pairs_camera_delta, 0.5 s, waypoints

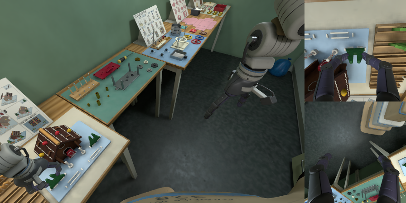R 246 27 455, 0 65 76, -93 28 -24, 123, tips 0 -70 146, 0 70 147. L -403 309 533, 0 65 76, -52 65 -56, 30, tips 0 23 146, 0 -23 146. Base. Camera 673, 0 -65 -76

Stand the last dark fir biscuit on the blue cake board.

R: position x=+0 y=+0 z=+0 rotation rx=-0.1 ry=+0.0 rz=+0.0 grip=-1 thumb thumb_x=+0 thumb_y=+0 thumb_z=+0 | L: position x=+0 y=+3 z=+3 rotation rx=-0.1 ry=+0.0 rz=+0.0 grip=-15 thumb thumb_x=+0 thumb_y=-5 thumb_z=-1 index index_x=+0 index_y=+6 index_z=-1 | base forward=+0 left=+0 turn_left=+0.0
